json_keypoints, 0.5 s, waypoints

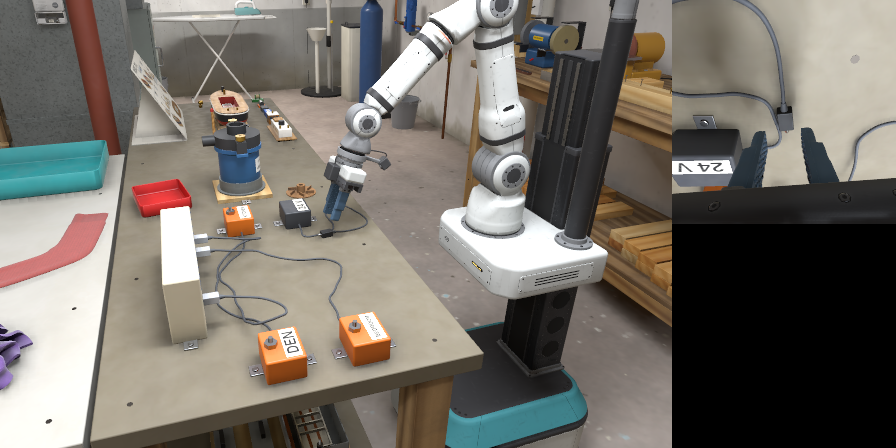R 511 0 879, 35 4 -94, -9 100 1, 32. Base. Camera 859 1077 1414, -28 -85 -45, -95 32 0
{"arm": {"points": [469.4, -4.4, 991.6, 513.3, -25.5, 879.0, 508.5, 26.2, 879.4]}, "base": [0.0, 0.0, 0.000]}

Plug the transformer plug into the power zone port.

{"arm": {"points": [482.2, -2.0, 951.6, 525.6, -23.1, 838.7, 520.0, 28.7, 838.9]}}
